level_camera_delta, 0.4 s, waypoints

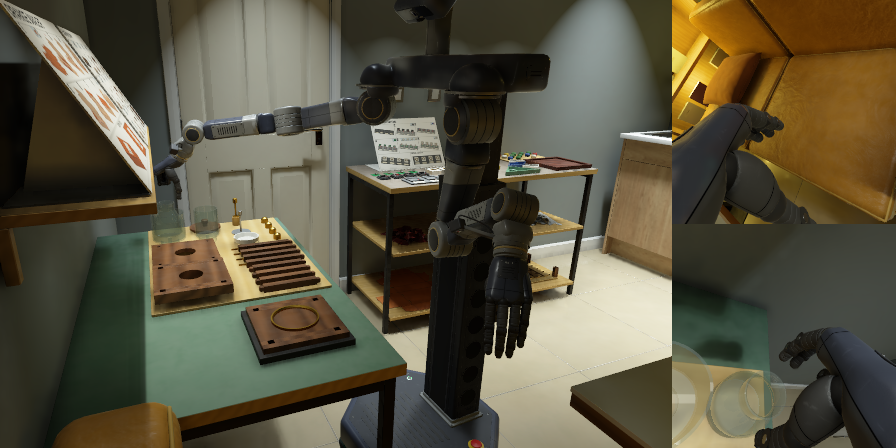R -562 406 1514, 0 100 0, -100 0 10, 78, tips 15 0 124, 24 93 125, 6 93 125, -10 41 66, -21 39 60. L 290 460 762, 0 100 0, 32 0 95, 96, tips 15 12 123, 21 -106 124, 4 -106 125, -13 -107 122, -28 -104 102. Base. Camera 547, 0 32 95, 100 0 0

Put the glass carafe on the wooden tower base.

R500535497500500500499t499500500i500500500m500500500r500500500l501500500 L500500500 B500500500
